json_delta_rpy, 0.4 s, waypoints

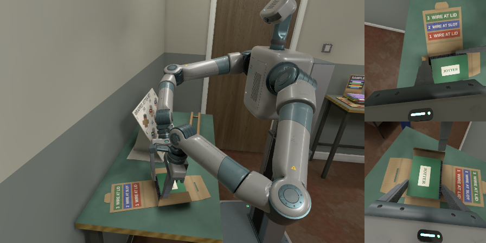R 518 215 45, -9 53 -84, 99 17 0, 112. L 531 357 76, 20 -5 -98, 18 -98 9, 0. Base. Camera 540 1001 670, -8 -91 -42, -100 6 5

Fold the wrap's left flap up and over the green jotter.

{"right": {"position": {"x": -0.8, "y": -0.2, "z": -7.1}, "rotation": {"roll": -0.5, "pitch": 0.0, "yaw": 0.1}, "grip": 0.80}, "left": {"position": {"x": 10.2, "y": -44.9, "z": -18.3}, "rotation": {"roll": 7.5, "pitch": 7.9, "yaw": 0.2}}}
